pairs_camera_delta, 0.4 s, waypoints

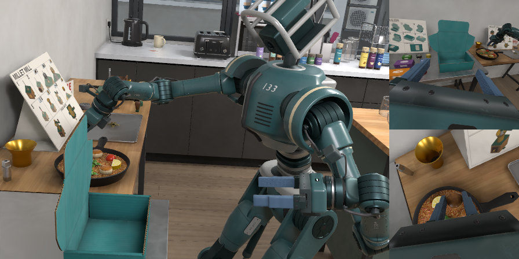R -369 22 1372, -62 70 35, 17 -32 93, 37. L 135 123 858, -97 1 23, 23 -17 96, 110. Base. Camera 621, 8 -94 -34

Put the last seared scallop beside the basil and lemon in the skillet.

R: position x=+5 y=+50 z=-78 rotation rx=-0.2 ry=-0.3 rz=+0.4 grip=-4 | L: position x=+0 y=+0 z=+0 rotation rx=+0.1 ry=+0.0 rz=+0.0 | base forward=+0 left=+0 turn_left=+0.0
